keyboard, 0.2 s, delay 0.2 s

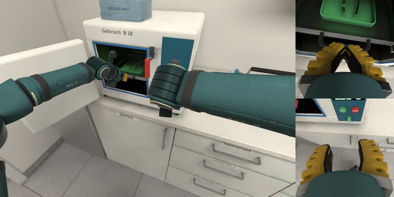R 60 283 340, 10 73 68, 99 0 -15, 50. L -128 345 595, 28 62 73, 93 0 -36, 0. Camera 523, 0 63 78, 100 0 0

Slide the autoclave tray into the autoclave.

R> x1 L> a13 r4 s35 q1 z40
